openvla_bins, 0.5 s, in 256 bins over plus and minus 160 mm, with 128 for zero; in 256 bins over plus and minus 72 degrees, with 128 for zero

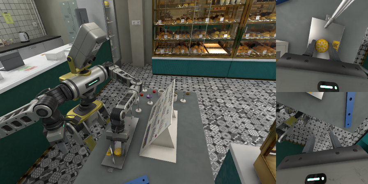R -311 229 594, 6 85 52, 36 47 -81, 49. L -108 317 740, -3 98 20, -97 -8 23, 43. Base. Camera 1529, -6 -85 -52

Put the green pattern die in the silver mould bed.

128 128 128 128 128 128 114 128 124 126 128 128 128 131 128 128 128
